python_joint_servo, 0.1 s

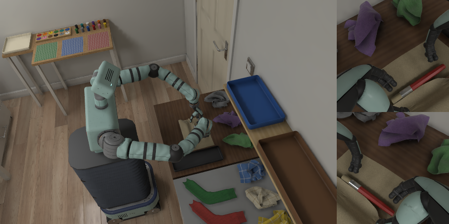R joints 83 39 -79 67 115 -73 72, 578 -80 808, -53 32 -78, 83 2 -56, 42, tips 13 12 105, 18 67 105, 4 67 106. L joints 93 32 -94 63 123 -63 71, 579 30 807, -52 -32 -79, -84 2 55, 42, tips 13 -12 104, 18 -67 105, 3 -67 105. Torso joints 201. Base. Camera 284 -1055 2262, 8 64 -76, 97 -22 -9
right.servo_j([1.449, 0.683, -1.378, 1.172, 2.000, -1.270, 1.264])
right.gripper.move(0.042)
right.move_thumb(0.013, 0.012, 0.105)
right.move_index(0.018, 0.067, 0.105)
right.move_middle(0.004, 0.067, 0.106)
left.servo_j([1.615, 0.567, -1.647, 1.097, 2.147, -1.092, 1.237])
left.gripper.move(0.042)
left.move_thumb(0.013, -0.012, 0.104)
left.move_index(0.018, -0.067, 0.105)
left.move_middle(0.003, -0.067, 0.105)
torso.move(0.201)
base.move(0.000, 0.000, 0.000)

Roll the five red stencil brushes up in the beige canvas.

right.servo_j([1.444, 0.649, -1.373, 1.096, 2.077, -1.327, 1.258])
left.servo_j([1.595, 0.532, -1.628, 1.016, 2.230, -1.168, 1.226])
